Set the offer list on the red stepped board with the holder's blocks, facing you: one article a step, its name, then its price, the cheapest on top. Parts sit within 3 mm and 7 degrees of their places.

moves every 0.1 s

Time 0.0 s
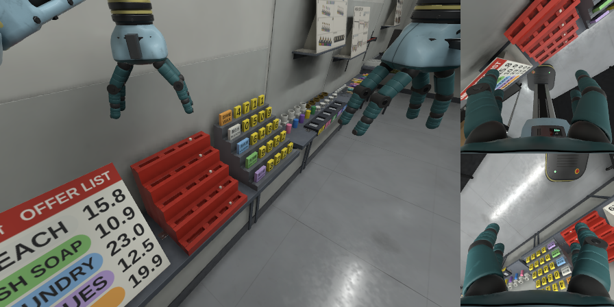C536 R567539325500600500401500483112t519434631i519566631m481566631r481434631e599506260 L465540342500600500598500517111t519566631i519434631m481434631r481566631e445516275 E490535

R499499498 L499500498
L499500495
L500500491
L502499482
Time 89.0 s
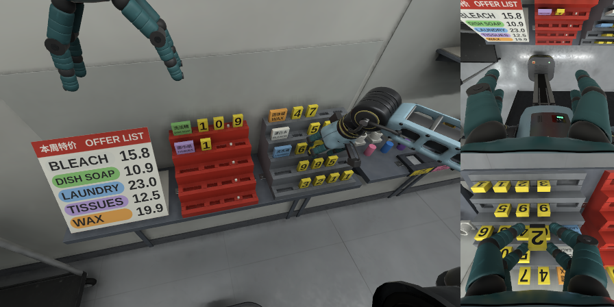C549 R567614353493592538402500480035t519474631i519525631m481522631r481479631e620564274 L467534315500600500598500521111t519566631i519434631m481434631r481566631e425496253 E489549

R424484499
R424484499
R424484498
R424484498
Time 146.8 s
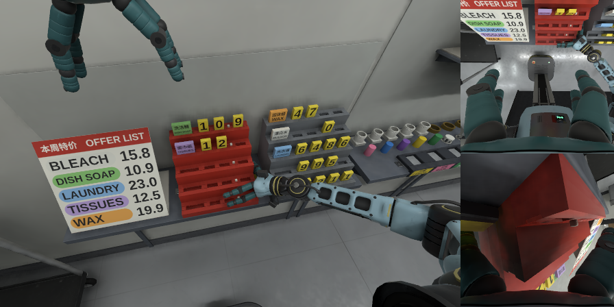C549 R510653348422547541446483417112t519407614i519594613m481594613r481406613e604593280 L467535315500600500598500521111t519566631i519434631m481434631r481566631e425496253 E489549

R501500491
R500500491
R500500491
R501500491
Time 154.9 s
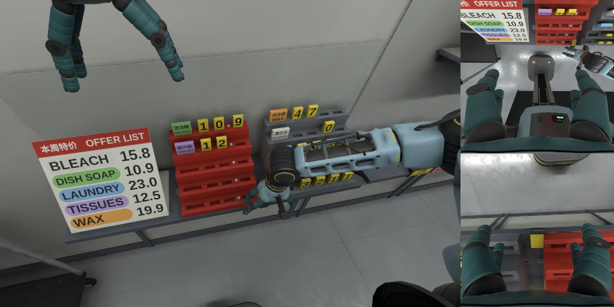C549 R531648325498600509401500483112t518420624i519577626m481563632r481437632e597557302 L467535315500600500598500521111t519566631i519434631m481434631r481566631e425496252 E489549

Ri500510494m500484504r500516504
Rm500487503r500514503
Ri500503498m500490501r500511501
Rm500492500r500508500
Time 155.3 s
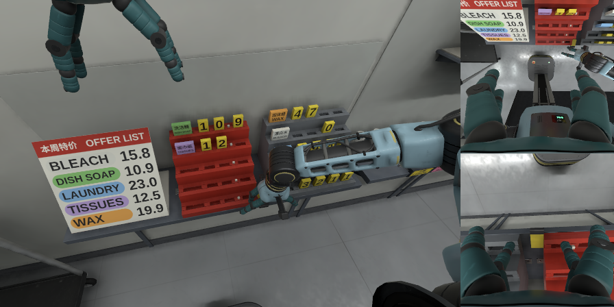C549 R531648325498600509401500483112t518416621i519584622m481548635r481454635e597557302 L467535315500600500598500521111t519566631i519434631m481434631r481566631e425496252 E489549

Rm500494500r500506500
Rm500494499r500506499
Rm500494499r500506499
Rm500494499r500506499
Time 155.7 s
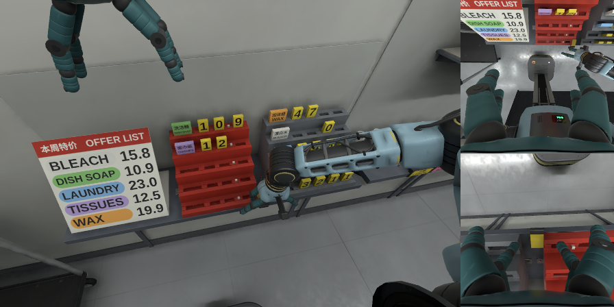C549 R531648325498600509401500483112t518416621i519584622m481541635r481461634e597557302 L467535315500600500598500521111t519566631i519434631m481434631r481566631e425496252 E489549

Rm500494499r500506499
Rm500494499r500506499
Rm500494499r500505499
R500500499m500495498r500505498
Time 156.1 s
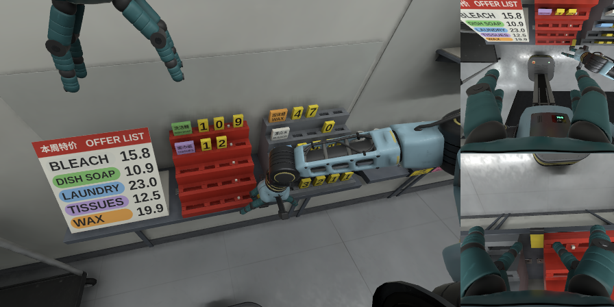C549 R531648325498600509401500483112t518416621i519584622m481535634r481466633e597557302 L467535315500600500598500521111t519566631i519434631m481434631r481566631e425496252 E489549

R500504499m500495498r500504498
R500511499m500495498r500504498
R500520499
R500526499
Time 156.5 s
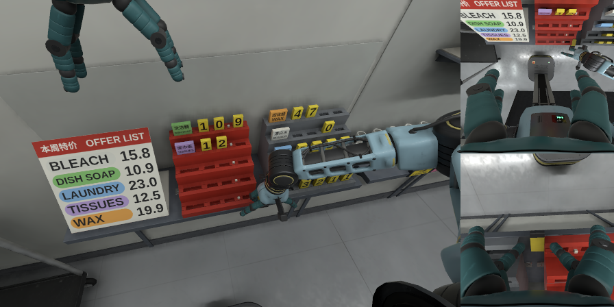C549 R532652325498600509401500483112t518416621i519584622m481529631r481471631e596558303 L467535315500600500598500521111t519566631i519434631m481434631r481566631e425496253 E489549

R500524499
R500519499e492508504
R500511499e494504503
Re496502502
